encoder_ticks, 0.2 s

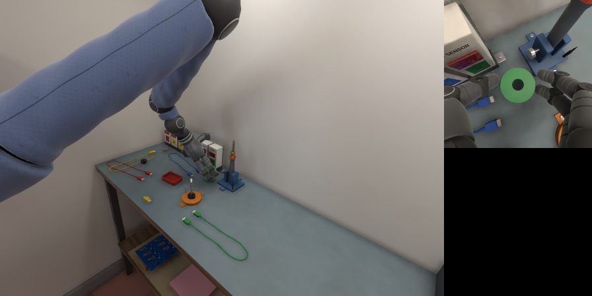R joints -18 125 -13 115 -67 -10 -52, 503 -816 827, -5 -54 -84, -100 9 0, 63, tips 0 -44 170, 15 42 171, -15 42 172. Torso joints 513. Base. Camera -292 -547 1354, 83 -33 -45, -35 -94 4
1843,3471,1905,3360,1289,1939,1454,63,0,-44,170,15,42,171,-15,42,172,513,0,0,2048

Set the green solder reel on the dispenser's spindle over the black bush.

1822,3460,1911,3359,1297,1922,1461,63,0,-43,170,15,42,171,-15,42,172,513,0,0,2048
